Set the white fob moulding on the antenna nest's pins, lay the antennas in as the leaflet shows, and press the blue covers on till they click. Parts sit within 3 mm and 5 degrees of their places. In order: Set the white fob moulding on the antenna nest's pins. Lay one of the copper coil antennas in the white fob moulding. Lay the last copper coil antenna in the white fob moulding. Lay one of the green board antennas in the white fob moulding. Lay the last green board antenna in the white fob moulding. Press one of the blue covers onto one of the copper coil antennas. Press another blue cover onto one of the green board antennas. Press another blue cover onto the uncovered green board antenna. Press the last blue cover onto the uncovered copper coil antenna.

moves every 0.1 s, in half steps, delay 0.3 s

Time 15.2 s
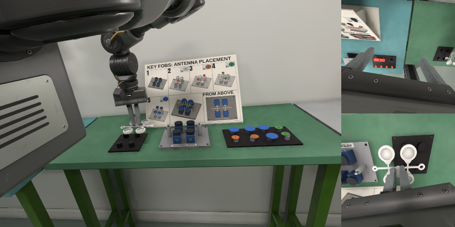C521 R463567406500600500400500494009e512474379 L362505453500600500596500472110e331430399

R602490495e570486458
R598492495
R583500497
R560512498
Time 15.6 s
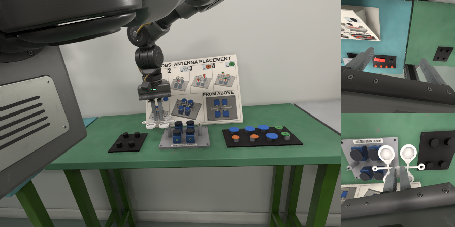C521 R484565405500600500400500494009e529471371 L362505453500600500596500472110e331430399

R532516499
hold
R503502499
hold
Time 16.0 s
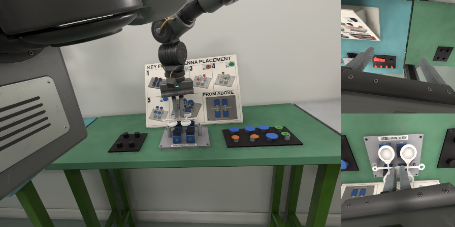C521 R502565404500600500400500494009e540471363 L362504453500600500596500472110e331430399

hold
R502506501
R501514503
R501518503
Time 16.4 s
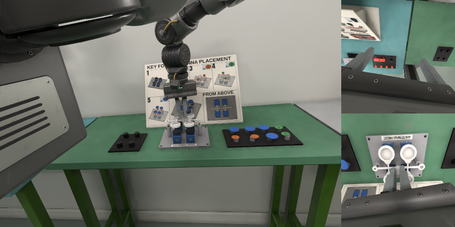C521 R504566404500600500400500494009e540472363 L362505453500600500596500472110e331430399

R501518503
R500518500
R501516498
R501510498
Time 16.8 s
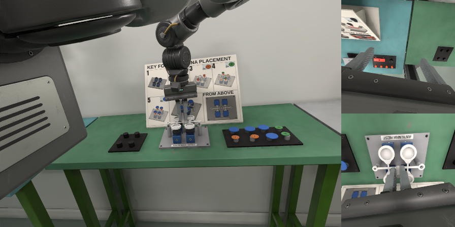C521 R504569405500600500400500494009e540473363 L362505453500600500596500472110e331430399

hold
hold
R500502500500500500526
hold
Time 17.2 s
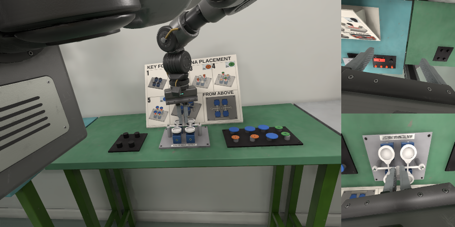C521 R504572405500600500400500494009e540476364 L362505453500600500596500472110e331430399

hold
hold
hold
R498498499
R498494499
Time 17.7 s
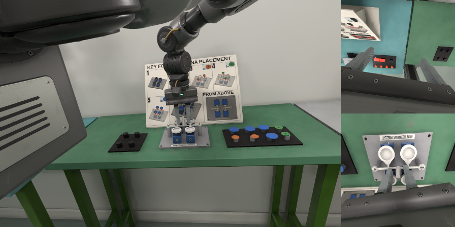C521 R504572405500600500400500494035e540476364 L362505453500600500596500472110e331430399

R500478500
R503460499500498500500
R510448494500490500500e507458488
R518448492500480500500
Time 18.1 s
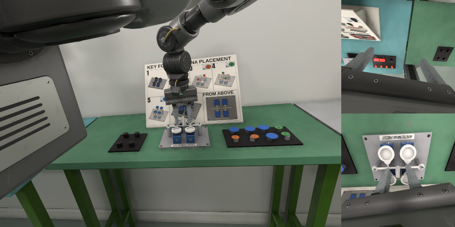C521 R504570405500600500400500494035e540475363 L362505453500600500596500472110e331430399

R529462488500470500500
R535482485500464500500
R539500482500462500500
R538508484500462500500
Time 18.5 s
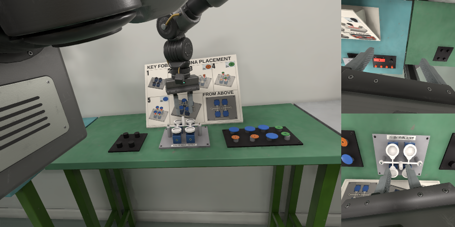C521 R507560403500600501402500480035e543467360 L362505453500600500596500472110e331430399

R538514484498462499500
R538514484498462499500
R538514484500462500500
R539516482500462500500e521498477
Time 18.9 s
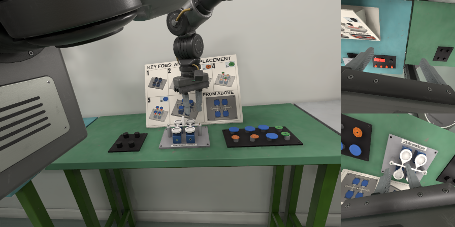C521 R515561400500600500410500457035e547466356 L362505453500600500596500472110e331430399

R536516483500462500500
R538516484500462500500
R537514486500462500500
R538514484500464500500
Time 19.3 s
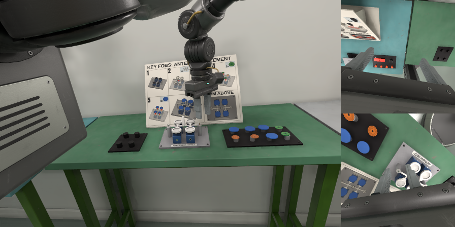C521 R523565396500600500426500433035e552467351 L362505453500600500596500472110e331430399

R538514484500464500500e521516477
R536516483500462500500e522518476
R536516483500462500500e518512478
R538516484501462498500e519512476
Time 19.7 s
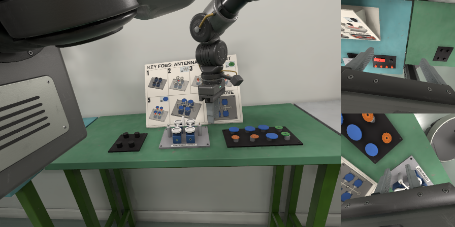C521 R531568393500600500447500415035e556468347 L362505453500600500596500472110e331430399

R537516486501462498500e519518476
R535520485500464500500e520522475
R536528483500476500500
R534532484500490500500
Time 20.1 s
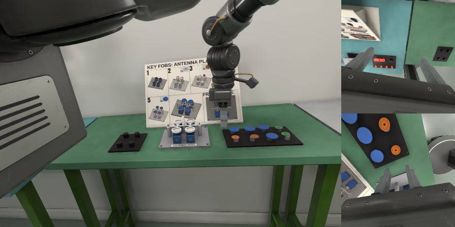C521 R539571390500600500473500404035e560471342 L362505453500600500596500472110e331430399

R521522491
R509508496
hold
hold
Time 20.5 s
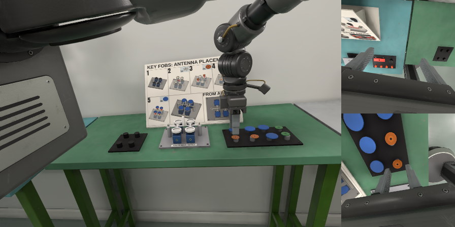C521 R546577386500600500487500401035e564476337 L362505453500600500596500472110e331430399

hold
hold
R499510502
R499520502
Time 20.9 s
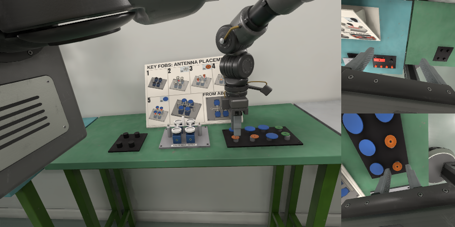C521 R546577386500600500487500401035e564476337 L362505453500600500596500472110e331430399

R499526502
R499524502
R499516502
R500506500
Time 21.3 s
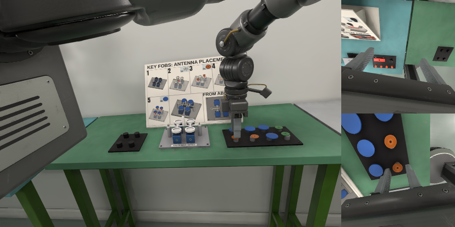C521 R546580387500600500487500401035e563478338 L362505453500600500596500472110e331430399

hold
hold
hold
R500500500500500500484
hold
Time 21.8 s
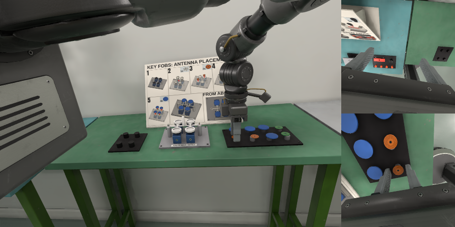C521 R546583387500600500487500401035e563480339 L362505453500600500596500472110e331430399

hold
hold
hold
hold
R498496499500500500494
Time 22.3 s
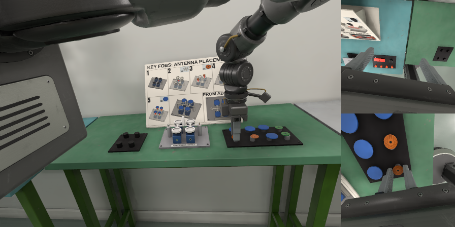C521 R546583387500600500487500401024e563480339 L362505453500600500596500472110e331430399

R493482501
R480466503
R452458509
R422458515
R404460519e468474544
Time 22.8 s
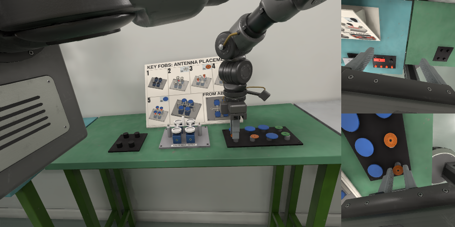C521 R545580387500600500487500401024e563479338 L362505453500600500596500472110e331430399

R401464520e459474551
R399466519e454474553
R398468518
R399468519
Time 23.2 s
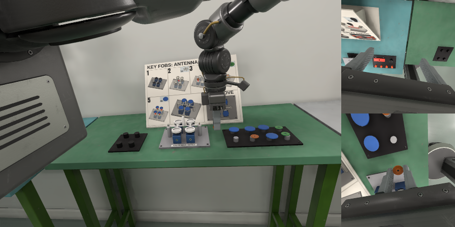C521 R529572390500600500487500401024e559474344 L362505453500600500596500472110e331430399

R402478518
R420510514
R440540511
R471546507
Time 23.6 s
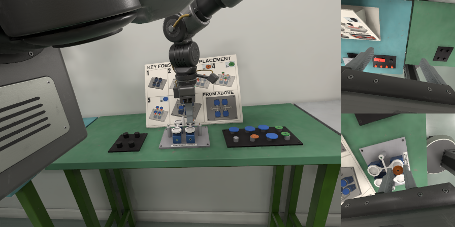C521 R507565395500600500487500401024e548469355 L362505453500600500596500472110e331430399

R492538502
R501520498
hold
hold
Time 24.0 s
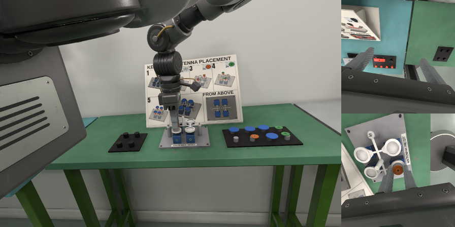C521 R497572397500600499487499401024e540474364 L362505454500600500596500472110e331430399

hold
R502500501500500500514
R502500501500500500512
hold
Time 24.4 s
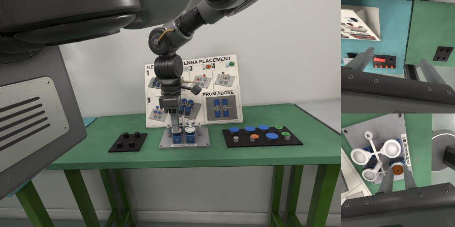C521 R497574396500600500487500401024e540476364 L362505453500600500596500472110e331430399

hold
R498496499
R500482500e498482499
R500462500e500468496
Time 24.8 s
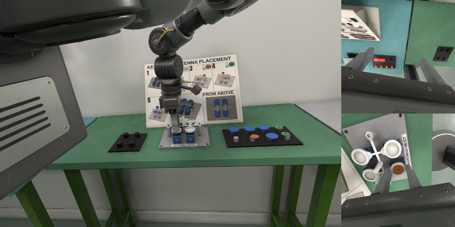C521 R497574397500600500487500401036e540476364 L362505453500600500596500472110e331430399

R505438498e507454488
R516424495e514448478
R546438490e534456461
R573468487
